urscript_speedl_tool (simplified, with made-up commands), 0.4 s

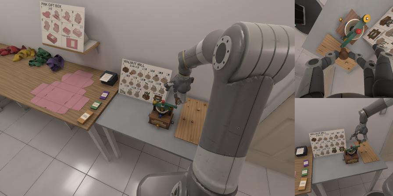R 182 629 565, -1 100 4, -27 -4 96, 24, tips 0 -25 175, 30 94 177, 0 22 177, -30 95 176. Base. Camera 900, 0 74 67, 100 0 0

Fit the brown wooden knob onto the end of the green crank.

speedl(in_tool([0.006, -0.005, 0.016, 0.01, 0.01, 0.00]), a=5)
rq_move(239)
set_thumb([0.000, 0.000, 0.000])
set_index([0.000, 0.000, 0.000])
set_middle([0.000, 0.000, 0.000])
set_ring([0.000, 0.000, 0.000])
set_base([0.000, 0.000, 0.000])
